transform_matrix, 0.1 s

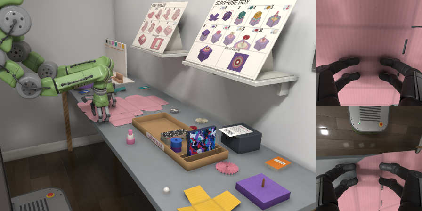R 397 -160 14, 0 24 -97, 0 97 24, 47, tips 18 -35 132, 18 28 130, -18 28 130, -18 -34 132. L 511 31 0, 1 1 -100, 0 100 1, 41, tips 18 29 130, 18 -28 129, -18 -28 130, -18 30 130. Base. Camera -3 -1423 533, 48 81 -33, 86 -50 1
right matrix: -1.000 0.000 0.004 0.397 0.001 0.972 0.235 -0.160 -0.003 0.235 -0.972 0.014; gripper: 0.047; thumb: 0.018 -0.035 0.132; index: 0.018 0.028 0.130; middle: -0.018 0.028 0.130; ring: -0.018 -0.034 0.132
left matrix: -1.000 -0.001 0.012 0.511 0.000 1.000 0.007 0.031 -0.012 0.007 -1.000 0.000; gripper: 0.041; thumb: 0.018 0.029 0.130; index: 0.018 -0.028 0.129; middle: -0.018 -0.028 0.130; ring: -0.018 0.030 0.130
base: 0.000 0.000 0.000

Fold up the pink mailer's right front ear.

right matrix: -1.000 0.000 0.000 0.399 0.000 0.970 0.242 -0.145 0.000 0.242 -0.970 0.039; gripper: 0.033; thumb: 0.018 -0.026 0.129; index: 0.018 0.019 0.127; middle: -0.018 0.019 0.127; ring: -0.018 -0.020 0.127
left matrix: -1.000 -0.002 -0.001 0.508 -0.002 1.000 0.005 0.031 0.001 0.005 -1.000 -0.021; gripper: 0.053; thumb: 0.018 0.031 0.133; index: 0.018 -0.037 0.135; middle: -0.018 -0.039 0.135; ring: -0.018 0.034 0.134
